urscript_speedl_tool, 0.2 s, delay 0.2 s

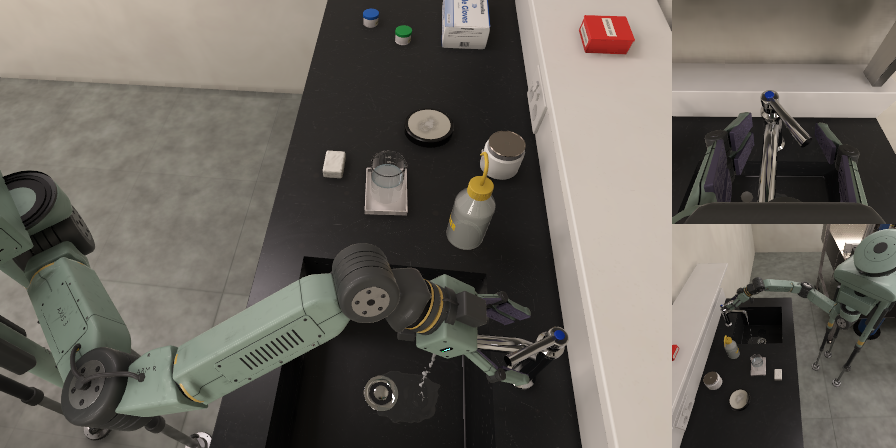R 211 609 214, 81 57 -11, -13 0 -99, 75. Camera 796, -4 82 57, 100 5 0

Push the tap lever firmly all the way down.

speedl(in_tool([-0.007, -0.088, -0.011, 0.00, 0.00, 0.00]), a=5)
rq_move(95)
